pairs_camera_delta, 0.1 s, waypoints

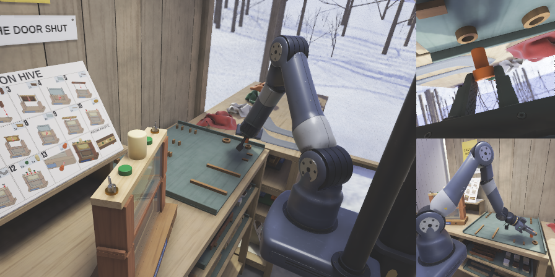R 187 -18 1354, 9 12 99, -97 -22 11, 25. Base. Camera 639, 9 -90 -43

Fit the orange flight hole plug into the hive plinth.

position x=-51 y=+19 z=-67 rotation rx=-3.3 ry=-5.7 rz=+13.2 grip=-25 | base forward=+0 left=+1 turn_left=+0.0
